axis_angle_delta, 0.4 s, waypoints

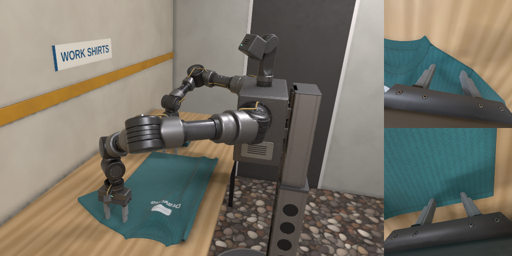R 523 -208 29, 1 0 -100, 100 2 1, 60. L 521 404 37, 0 0 -100, 100 0 0, 59. Base. Camera 28 1229 749, 23 -91 -35, -97 -26 3

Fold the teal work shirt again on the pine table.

right position: 0.3 -0.1 -0.8; rotation: -0.27 0.69 -0.68 1.2
left position: 0.0 0.0 -1.6; rotation: -0.17 -0.98 -0.06 0.2
base: 0.0 0.0 0.0
